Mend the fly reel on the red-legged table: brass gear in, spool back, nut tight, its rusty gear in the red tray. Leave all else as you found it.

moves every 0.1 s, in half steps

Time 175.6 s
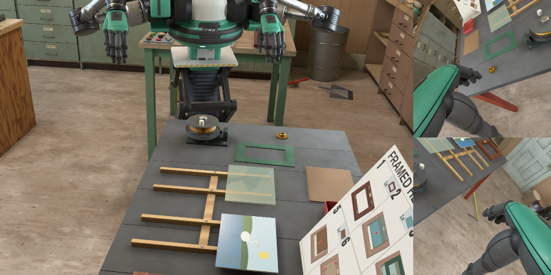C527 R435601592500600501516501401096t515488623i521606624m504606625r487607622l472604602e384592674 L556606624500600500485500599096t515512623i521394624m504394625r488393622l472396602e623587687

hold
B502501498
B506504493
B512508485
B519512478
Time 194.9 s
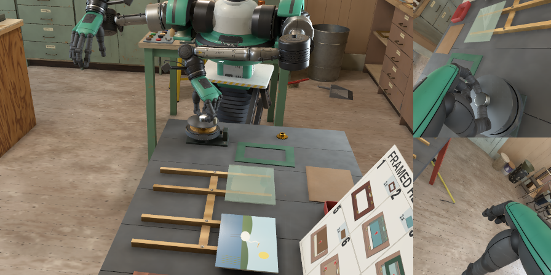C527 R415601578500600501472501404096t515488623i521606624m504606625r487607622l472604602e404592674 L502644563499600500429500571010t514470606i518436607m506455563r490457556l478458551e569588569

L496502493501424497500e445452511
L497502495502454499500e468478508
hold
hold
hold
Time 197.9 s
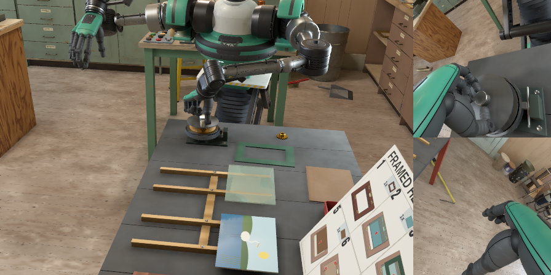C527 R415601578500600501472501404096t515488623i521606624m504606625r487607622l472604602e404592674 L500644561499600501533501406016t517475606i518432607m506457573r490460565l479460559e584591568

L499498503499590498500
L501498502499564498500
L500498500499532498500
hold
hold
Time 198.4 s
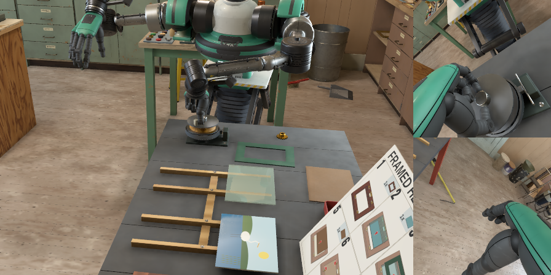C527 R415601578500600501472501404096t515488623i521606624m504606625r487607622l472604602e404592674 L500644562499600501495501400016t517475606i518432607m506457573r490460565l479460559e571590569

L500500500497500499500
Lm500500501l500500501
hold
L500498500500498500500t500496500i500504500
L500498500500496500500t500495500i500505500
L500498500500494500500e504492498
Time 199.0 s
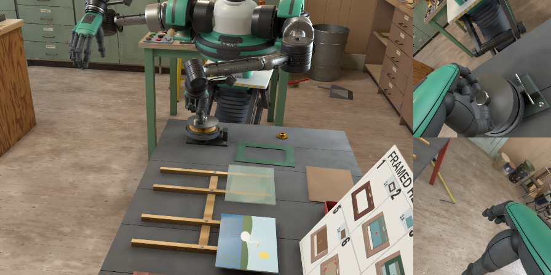C527 R415601578500600501472501404096t515488623i521606624m504606625r487607622l472604602e404592674 L500644562500600500496500400012t517472606i517434608m506457574r490460566l478460560e571590569

L500498500500492500500i500499500
L502500499500488500500t500500499i500502499
L500500500500480500500t500497498i501506497m500500497r500500498l501500498
L500500500500460500500t501494497i502510496r500500497
L503500496500426500500m500500497l501500497e571500497
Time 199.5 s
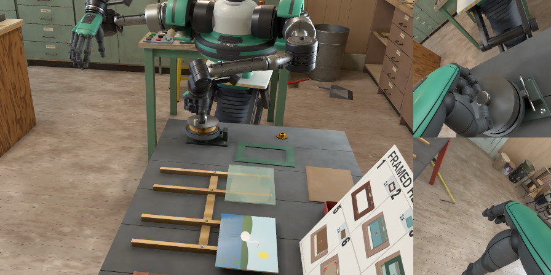C527 R415601578500600501472501404096t515488623i521606624m504606625r487607622l472604602e404592674 L500644562500600500515500401010t517471606i518436607m506457572r490460564l479460558e576590568

L504500495500398500500t501493497i501508497m500500497r500500497
L504500495500386500500m500500497r500500497l500500498
L505500497500386500500t502492498m500500497r500500497l500500498e603482511
L504500500498394501500m500500497r500500497l500500498
L504500500499402503500e567454516
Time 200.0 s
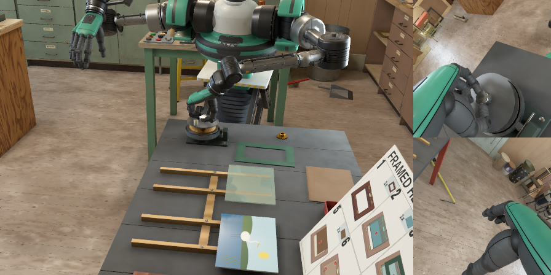C527 R415601578500600501472501404096t515488623i521606624m504606625r487607622l472604602e404593674 L501644560501600499590498457009t517470606i518436607m506456567r490460560l479460555e600586570

L503500501499412503500m500500497r500499497l500499498
L504500503501420502500
L504500503500424500500
L502502504500422500500m500499498r499499499l500499498e508492502
L502502504498418501500
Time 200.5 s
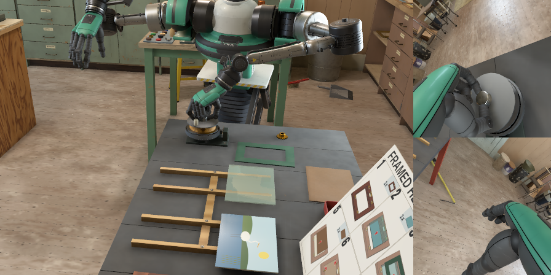C527 R415601578500600501472501404096t515488623i521606624m504606625r487607622l472604602e404592674 L502644560501600501595499531009t517470606i518437607m506456564r490459557l478459552e608577573

L502500504497412499500
L500500504499400498500t502493497m500499499r500498499
L500500504497388499500e423506479
L499500503497384499500
L497498504497384499500e392512485
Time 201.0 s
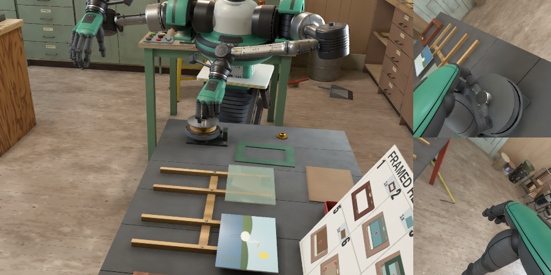C527 R415601578500600501472501404096t515488623i521606624m504606625r487607622l472604602e404592674 L503644561499600501531499595010t517470606i518437607m506455562r490457556l478458551e594579569

L496498502499384498500
L496500502498384496500e386492502
L496500502500384496500e388462511
L496498500500388496500e401456518
L496498500498406496500e421460521
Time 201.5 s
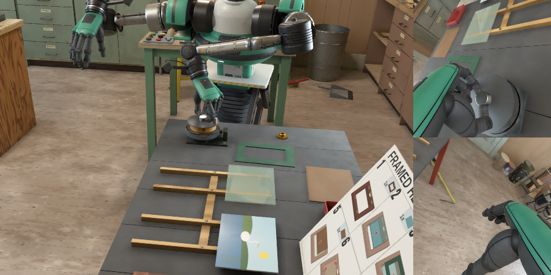C527 R415601578500600501472501404096t515488623i521606624m504606625r487607622l472604602e404592674 L503644563499600501433499574010t517470606i518437607m506455562r490457556l478458551e567576570

L497498499498430496500e445462520
L498498496499462498500
L500498496502486499500
hold
hold
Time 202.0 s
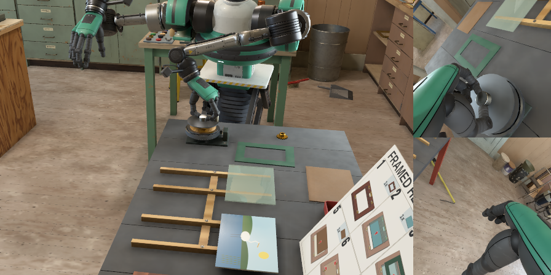C527 R415601578500600501472501404096t515488623i521606624m504606625r487607622l472604602e404592674 L502644563499600500413499548010t516470606i518436607m506455562r490457556l478458551e560571572

L500500500500500500500
hold
hold
hold
L500500500
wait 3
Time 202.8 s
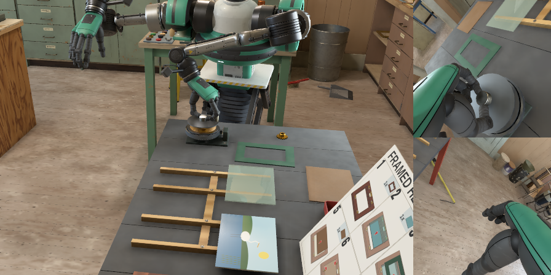C527 R415601578500600501472501404096t515488623i521606624m504606625r487607622l472604602e404592674 L502644564499600500412499548010t517470606i518436607m506455562r490457556l478458551e560571572

L498498496500506500500i501507498
L499498494499512498500t501497498i500503499
L499498494499524498500t500501500i500500499
L502500495500538500500i500499499
L502500495501568502500t500502500i500499499
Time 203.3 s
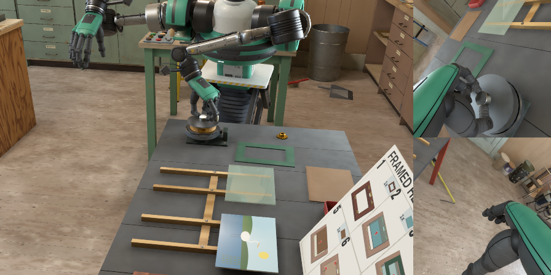C527 R415601578500600501472501404096t515488623i521606624m504606625r487607622l472604602e404592674 L502644563500600500422500563012t517471606i517435607m506455562r490457556l478458551e562570572

L503500494500596500500t500503500i500499500e560464493
L504500495500610500500t500503500i500498500
L503500496500614500500e588470496
L501500497501616502500t499501499
L501500497501616502500e603486507
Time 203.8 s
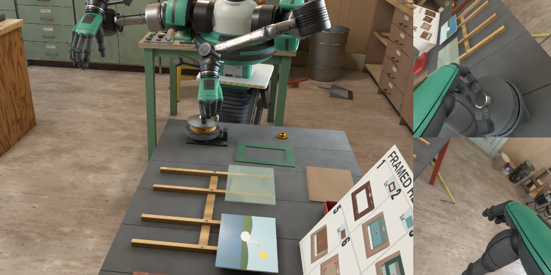C527 R415601578500600501472501404096t515488623i521606624m504606625r487607622l472604602e404592674 L502644561500600500510500600017t517475606i517432607m506455562r490457556l478458551e582563571

L501500497501614502500
L499500498501610502500m500501504r500502504l500501503e589498514
L499498498501596502500t501500501m500502507r500501504
L497498499501578502500i500499500m500502507r500502507l501502506e530480514
L497500499503568501500m500501507
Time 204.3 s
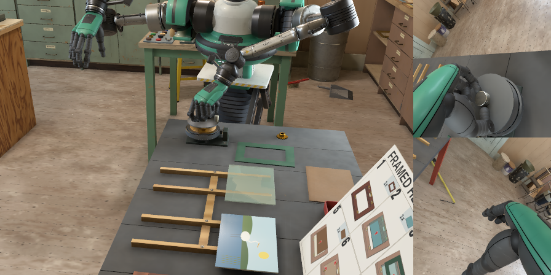C527 R415601578500600501472501404096t515488623i521606624m504606625r487607622l472604602e404592674 L502644561501600499585499552016t517475606i517432607m506457569r490459560l478460555e600560574

L497500499503564501500m500500505r500500503l500500503
L496498497502562504500r500500502l500500502e520532494
L496498497502560504500r500500502e531578486
L499498498501558502500e524598485
L497500499500570500500l501500501e506610486
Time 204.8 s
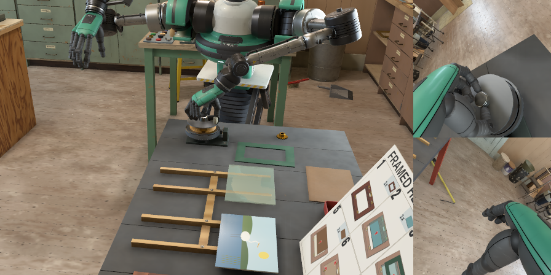C527 R415601578500600501472501404096t515488623i521606624m504606625r487607622l472604602e404593674 L501644561500600500600500498017t517475607i517431607m506457574r490459565l478461559e604572572

L496498497500584500500
L498502501503596501500
L496498502501606502500
L496500505500614500500
L496500505500616500500e389512491
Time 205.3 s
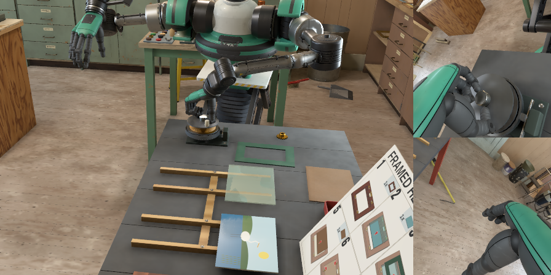C527 R415601578500600501472501404096t515488623i521606624m504606625r487607622l472604602e404592674 L501644561500600500561500420017t517475607i517431607m506457574r490459565l479461559e590588568

L496498505502608499500
L497498504499588498500e409486503
L499498503499564498500
L500498500499532498500
hold
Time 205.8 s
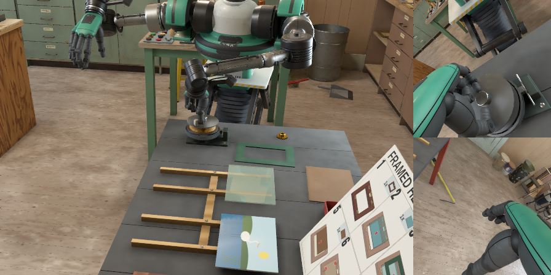C527 R415601578500600501472501404096t515488623i521606624m504606625r487607622l472604602e404593674 L500644562499600501496501400017t517475607i517431607m506457574r490459565l479461559e570587569

hold
L500498500497500499500
Lr500500501
hold
Lt500495500i500504501m500500501
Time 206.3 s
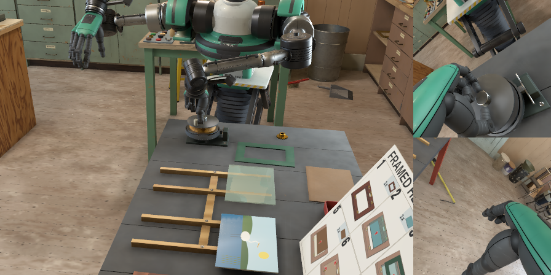C527 R415601578500600501472501404096t515488623i521606624m504606625r487607622l472604602e404593674 L500644562500600500495500400017t517475607i517431607m506457574r490459566l479461559e570587569

L500500500500496500500
L500500500500492500500i500505500
L500500500500492500500t500498500i500500499
L502498499500488500500t500501499i501503499
L502500499500480500500t500498498i501506498m500500497r500500498l500500498
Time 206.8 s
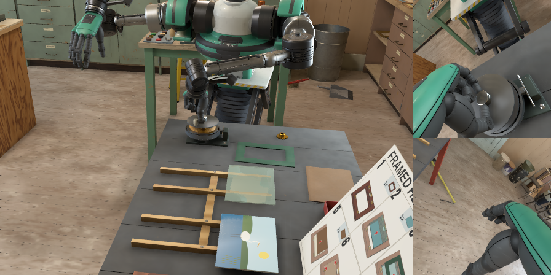C527 R415601578500600501472501404096t515488623i521606624m504606625r487607622l472604602e404593674 L500644562500600500502500400011t517471607i517434608m506457574r490459566l479461559e572587569

L502500499500462500500t501494497i502509497r500500497e537498496
L503500496500426500500i501508496m500500497r500500497l501500497
L504500495500398500500t501492497i501509496m500500497r500500497e599492500
L504500495500386500500m500500497r500500497l501500498
L505500497500386500500m500500497r500500497l500500498e601476512
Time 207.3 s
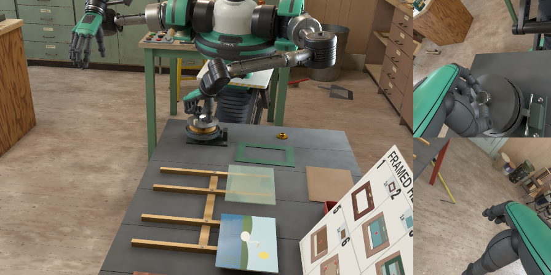C527 R415601578500600501472501404096t515488623i521606624m504606625r487607622l472604602e404592674 L500644561501600499567499425009t517470606i518436607m506457569r490459562l480461556e591585568

L506502499501394502500m500500497r500500497l500500498
L504502500499402503500m500500497l500500498e563450516
L504502503499414503500m500500497r500499497l500499498
L504502503501424502500e521436514
L502502504500430500500m500499498l500499498
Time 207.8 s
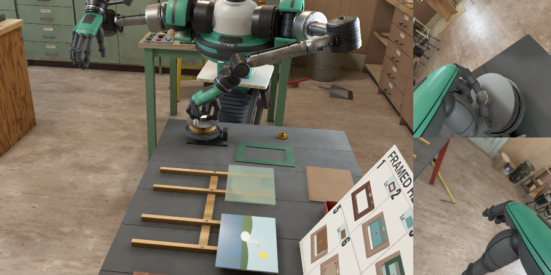C527 R415601578500600501472501404096t515488623i521606624m504606625r487607622l472604602e404593674 L502644560500600500600500502009t517470606i518436608m506457565r490459558l479460553e605572572

L502502504499430498500m500499498r499499498e505482504
L502502504500428500500e508526498
L501502502498424501500
L501502502497414499500m500499499r500499499l500499500
L500500504497398499500
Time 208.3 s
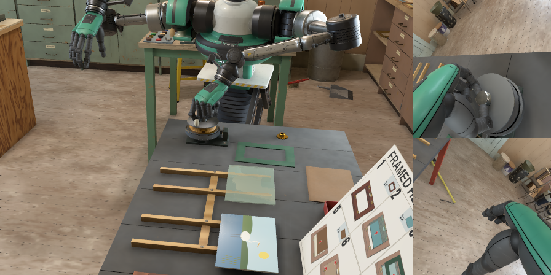C527 R415601578500600501472501404096t515488623i521606624m504606625r487607622l472604602e404592674 L503644561500600501576499565010t517470606i518436608m506455563r490458556l478459551e604573572

L499500503498388501500e415504481
L499500503498384501500
L499500503499384498500e388512489
L496500502498384496500
L496500502498384496500e387510505
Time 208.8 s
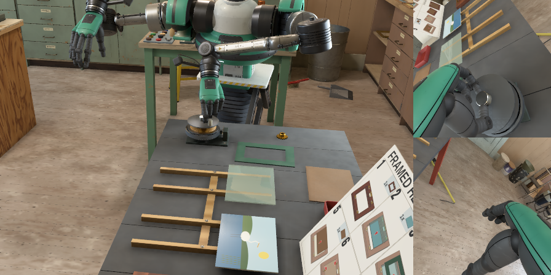C527 R415601578500600501472501404096t515488623i521606624m504606625r487607622l472604602e404592674 L503644562499600501481499598010t516470606i518437608m506455562r490457556l478458551e580576568

L496500502498382496500e398496513
L496500500500394496500e413478519
L496500500501414497500e430468521
L497498499499442498500e455470517
L499498498499474498500
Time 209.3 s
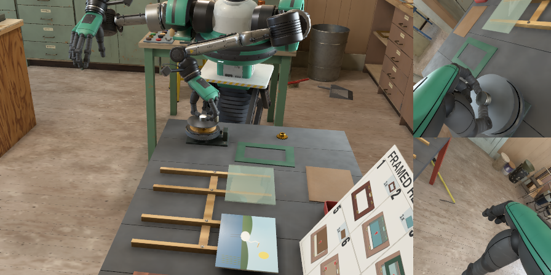C527 R415601578500600501472501404096t515488623i521606624m504606625r487607622l472604602e404592674 L502644563500600500414500551010t516470606i518436608m506455562r490457556l478458551e560571572

hold
hold
L500500500500500500500
hold
hold
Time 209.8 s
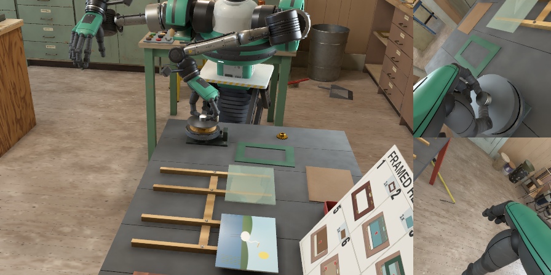C527 R415601578500600501472501404096t515488623i521606624m504606625r487607622l472604602e404592674 L502644563499600499413500549010t516470606i518436608m506455562r490457556l478458551e559571572

hold
L500500500500500500500
Lt503492497
hold
hold
L498500496502506499500t502494498i501506498
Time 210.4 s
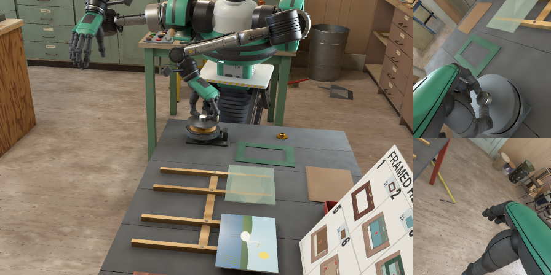C527 R415601578500600501472501404096t515488623i521606624m504606625r487607622l472604602e404592674 L502644564499600499413500549010t517470606i518436608m506455562r490457556l478458551e560571572

L500500496502512499500t500498499i500502499
L500500496500522500500t500501500i500499500
L500500496499538498500t500502500
L502500495500568500500t500503500i500499500
L503502494500598500500i500498500e560466493
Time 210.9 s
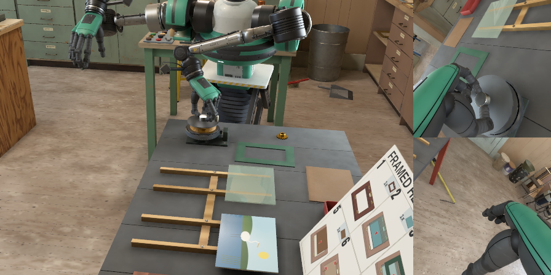C527 R415601578500600501472501404096t515488623i521606624m504606625r487607622l472604602e404592674 L502644563500600500433500574013t517473606i517434608m506455562r490457556l478458551e564568572

L504500495500612500500t499503500i500497500
L504500498500614500500e588470496
L504500498503614501500i500499499
L501500497503614501500m500501502r500501501l500501501e605484506
L498500496501614502500t501499500m500501506r500503503l500500503
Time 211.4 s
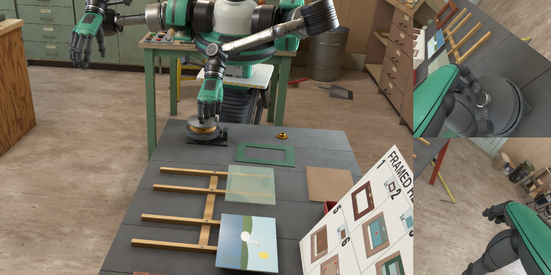C527 R415601578500600501472501404096t515488623i521606624m504606625r487607622l472604602e404592674 L503644561501600501530499595017t516475606i517432607m506455563r490458556l478459551e587561571

L497500499501612502500r500502506l500501503e586500513
L499498498499596503500m500500506r500501504l501503504
L499498498501578502500m500500506r500500503l501502505e530480514
L499500498503570501500r500499504l500500503
L496498497501564502500m500501503l500499503
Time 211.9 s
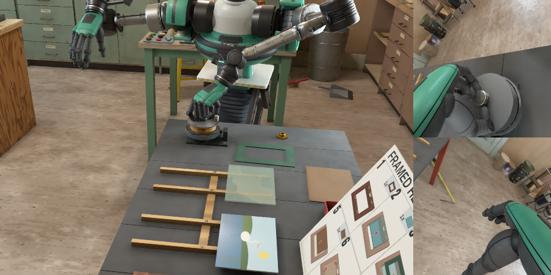C527 R415601578500600501472501404096t515488623i521606624m504606625r487607622l472604602e404592674 L502644561502600500591499541016t517474606i517432607m506456573r490460563l478461558e600558574

L496498497502558504500r500500502e520534494
L496498497502558504500m500500501r500500502e527576486
L499500498501558502500l501501501e524594485
L497498499500568500500r500500501e509602486
L498500501500582500500e481598485
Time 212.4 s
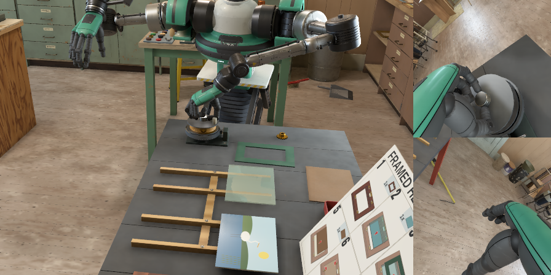C527 R415601578500600501472501404096t515488623i521606624m504606625r487607622l472604602e404592674 L501644561501600500599499486016t517474606i517432607m506456574r490459566l479461560e604576571

L497500499501596502500
L496498500501606502500
L495500503500612500500e401522484
L496498505500614500500
L496498505500610500500e391500499
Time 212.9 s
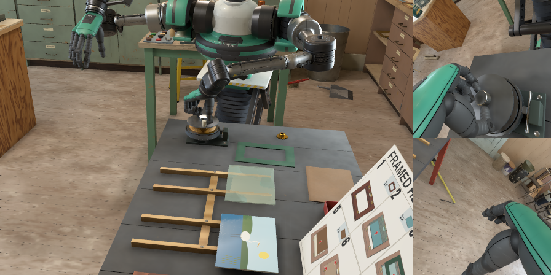C527 R415601578500600501472501404096t515488623i521606624m504606625r487607622l472604602e404593674 L501644561499600500545501411016t517474606i517432607m506456574r490460566l479461560e585588568

L497498504499592498500e405486505
L499498503498566496500
L501498502498536496500
hold
L501500497
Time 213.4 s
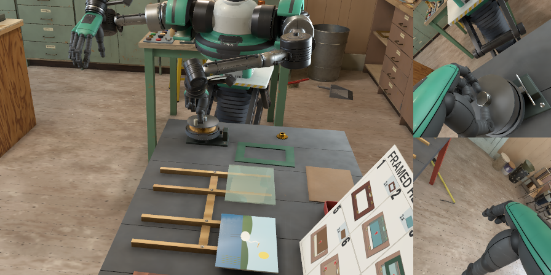C527 R415601578500600501472501404096t515488623i521606624m504606625r487607622l472604602e404592674 L500644562500600501495501400016t517474606i517432607m506456574r490460566l479461560e570587569

hold
Lt500496500i500503501
L500498500498496501500t500495500i500504501
L500500500498492501500i500505500
L500500500500492500500t500499500i500500499
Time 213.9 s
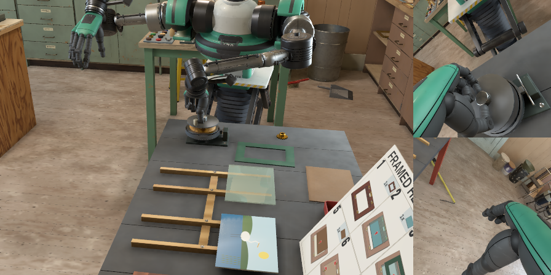C527 R415601578500600501472501404096t515488623i521606624m504606625r487607622l472604602e404592674 L500644562500600500498500400011t517471607i517434608m506456574r490460566l479461560e571587569

L500500500500490500500t500500499i501503498l500500499
L500500500500482500500t500496497i501506497m500500497r500500497l500500498
L502500499500464500500t501493497i502509497l501500497e536496495
L503500496500428500500i501508497m500500497r500500497
L504500495500400500500t501492497i501508497m500500497r500500497l501499497e598494498
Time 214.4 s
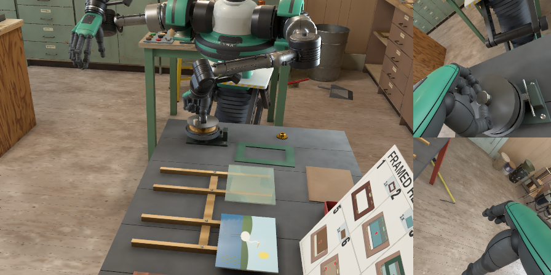C527 R415601578500600501472501404096t515488623i521606624m504606625r487607622l472604602e404593674 L500644561500600500529500404010t517471606i518436607m506456571r490460563l479461557e579587568

L505500497500386500500t502492497m500500497r500500497
L505502497498386501500m500500497r500500497l500500498e604476513
L506502499498394501500m500500497r500500497l500500498
L504502500500400500500e563450516
L504502503501412502500m500500497r500499497l500499498e540438515
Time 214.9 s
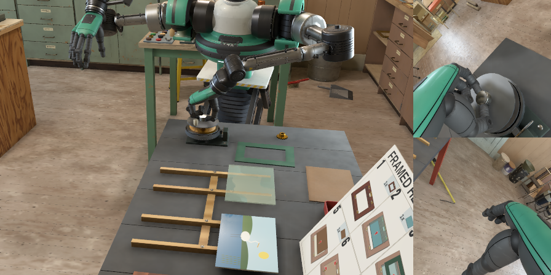C527 R415601578500600501472501404096t515488623i521606624m504606625r487607622l472604602e404593674 L501644560501600500596499472010t517470606i518436607m506456566r490460559l479460554e602579571

L504502503501426502500
L504502503500434500500
L502502504499432498500m500499498r499499499l500499499e501466506
L503502505499428498500
L502502504498424501500
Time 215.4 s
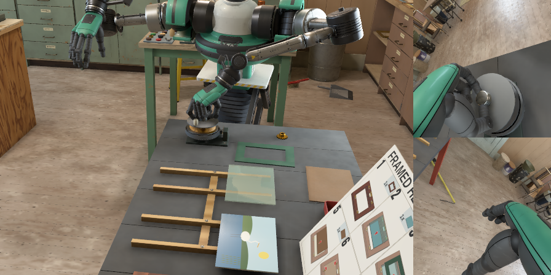C527 R415601578500600501472501404096t515488623i521606624m504606625r487607622l472604602e404593674 L502644560500600501593499537010t517470606i518436607m506455563r490458556l478459552e605568573

R500500500 L502502504497418499500r500498499l500499499
L500502504499402498500
L500500504499390498500
L499500503497384499500e400506483
L497500504497384499500
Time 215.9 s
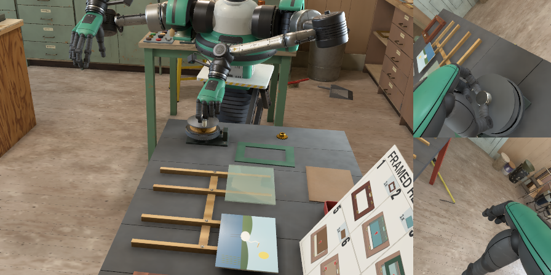C527 R415601578500600501472501404096t515488623i521606624m504606625r487607622l472604602e404593674 L503644562499600501527499596010t517470606i518436607m506455563r490457556l478458551e591570569

L496500502498384496500e391516494
L496500500499384498500
L496498500499384498500e403526508
L496500500500392496500e414498516
L496500500500410496500e427474520
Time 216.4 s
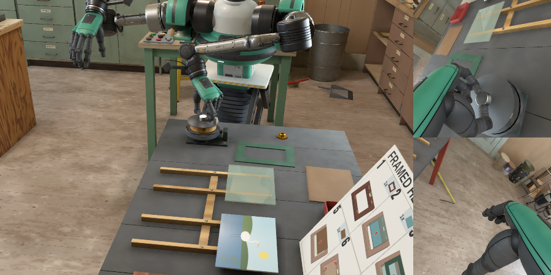C527 R415601578500600501472501404096t515488623i521606624m504606625r487607622l472604602e404593674 L503644563500600501431499572010t516470606i518436607m506455563r490457556l478458551e566574570

L496498497499436498500e452478516
L498498496500466500500
hold
hold
hold
